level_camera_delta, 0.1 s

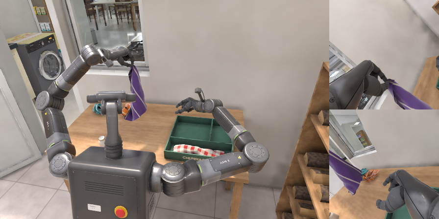R 30 660 1045, -87 49 9, 10 0 100, 28, tips 15 17 125, 15 77 126, 6 44 74, -10 40 66, -22 39 60. L -200 414 1115, 35 81 47, -66 57 -49, 0, tips 16 -40 123, 16 -54 124, 7 -45 63, -10 -43 56, -22 -42 51. Base. Camera 1605, -3 53 85, 100 6 0

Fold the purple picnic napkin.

R494503496500494500501t500500500i500500500m500500500r500500499l501500499 L498503497504510505500t501483493i503515493m500500501r500500500l500500500 B500500500
